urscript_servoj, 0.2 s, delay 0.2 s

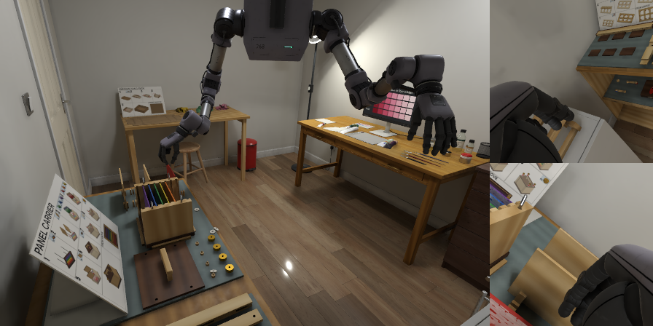R joints -35 19 98 -33 -47 87, 247 -459 177, 7 -8 -99, 59 -80 10, 12, tips 15 34 124, 22 61 126, 5 60 125, -11 40 66, -27 38 60. L joints 26 26 93 25 -82 1, 592 425 434, 0 0 -100, -100 0 0, 96, tips 15 12 123, 26 -105 124, 5 -106 125, -16 -106 122, -40 -102 103. Torso joints 789. Base. Camera 1364 -2 669, -92 -8 -39, -10 99 2
servoj([-0.6140, 0.3252, 1.7041, -0.5796, -0.8233, 1.5212]) # right
rq_move(224) # right
set_thumb([0.015, 0.034, 0.124]) # right
set_index([0.022, 0.061, 0.126]) # right
set_middle([0.005, 0.060, 0.125]) # right
set_ring([-0.011, 0.040, 0.066]) # right
set_little([-0.027, 0.038, 0.060]) # right
servoj([0.4498, 0.4470, 1.6260, 0.4431, -1.4249, 0.0247]) # left
rq_move(0) # left
set_thumb([0.015, 0.012, 0.123]) # left
set_index([0.026, -0.105, 0.124]) # left
set_middle([0.005, -0.106, 0.125]) # left
set_ring([-0.016, -0.106, 0.122]) # left
set_little([-0.040, -0.102, 0.103]) # left
set_torso([0.789])
set_base([0.000, 0.000, 0.0000])

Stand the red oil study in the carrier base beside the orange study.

servoj([-0.6101, 0.3227, 1.6424, -0.5939, -0.7747, 1.5513]) # right
rq_move(225) # right
set_index([0.022, 0.061, 0.125]) # right
set_little([-0.027, 0.038, 0.059]) # right
servoj([0.4494, 0.4466, 1.6264, 0.4419, -1.4243, 0.0246]) # left
set_base([0.000, 0.000, -0.0001])
